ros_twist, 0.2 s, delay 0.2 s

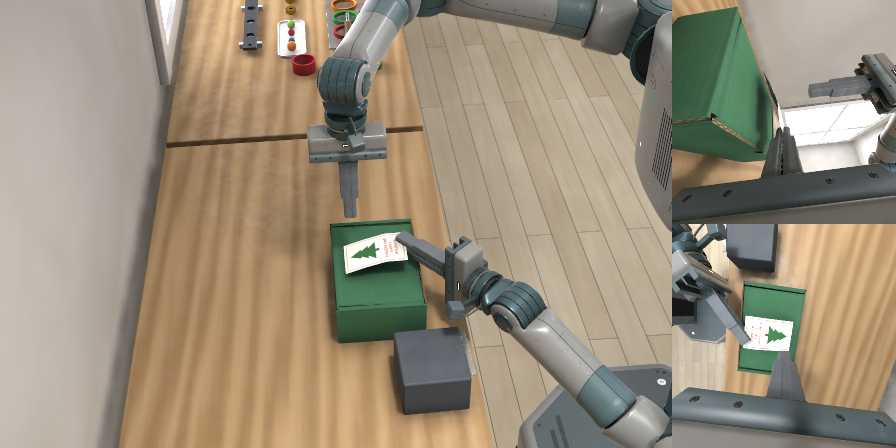R 648 -22 190, 0 0 -100, 100 -1 0, 0. L 553 -13 116, 64 -77 -2, 3 0 100, 0. Base. Camera 691 1302 1227, -1 -78 -63, -100 5 -5

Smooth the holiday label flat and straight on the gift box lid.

right_twist: {linear: {x: -0.005, y: 0.024, z: -0.146}, angular: {x: 0.00, y: 0.00, z: 0.00}}
right_gripper: {position: 0.000}
left_twist: {linear: {x: 0.001, y: 0.001, z: -0.002}, angular: {x: 0.00, y: 0.00, z: 0.00}}
left_gripper: {position: 0.000}
cmd_vel: {linear: {x: 0.000, y: 0.000}, angular: {z: 0.00}}
